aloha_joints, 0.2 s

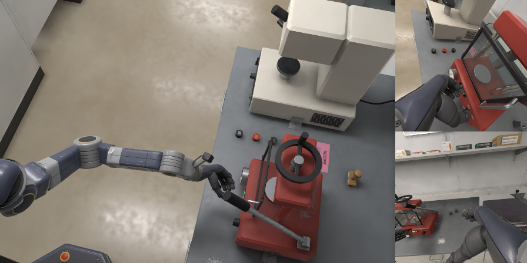R joints 36 105 -45 127 72 -99 120, 391 -24 1341, 30 62 -73, 94 -32 11, 96, tips 15 -12 123, 21 106 124, 4 106 125, -13 107 122, -28 104 102. L joints 64 54 -62 79 38 -61 106, 636 425 1054, 70 -46 -54, -22 -86 45, 41, tips 15 -19 125, 21 -74 125, 4 -74 126, -12 -75 122, -27 -77 110. Torso joints 680. Camera 608 5 2260, -9 45 -89, 97 22 2
[1.122, 0.941, -1.079, 1.381, 0.661, -1.062, 1.852, 0.42, 0.015, -0.019, 0.125, 0.021, -0.074, 0.125, 0.004, -0.074, 0.126, -0.012, -0.075, 0.122, -0.027, -0.077, 0.110, 0.621, 1.832, -0.783, 2.216, 1.258, -1.720, 2.100, 1.00, 0.015, -0.012, 0.123, 0.021, 0.106, 0.124, 0.004, 0.106, 0.125, -0.013, 0.107, 0.122, -0.028, 0.104, 0.102, 0.680]

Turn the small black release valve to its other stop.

[1.126, 0.866, -1.065, 1.389, 0.676, -1.067, 1.932, 0.42, 0.015, -0.018, 0.124, 0.021, -0.074, 0.125, 0.004, -0.075, 0.126, -0.012, -0.075, 0.122, -0.027, -0.077, 0.110, 0.621, 1.832, -0.783, 2.217, 1.258, -1.721, 2.101, 1.00, 0.015, -0.012, 0.123, 0.021, 0.106, 0.124, 0.004, 0.106, 0.125, -0.013, 0.107, 0.122, -0.028, 0.104, 0.102, 0.680]
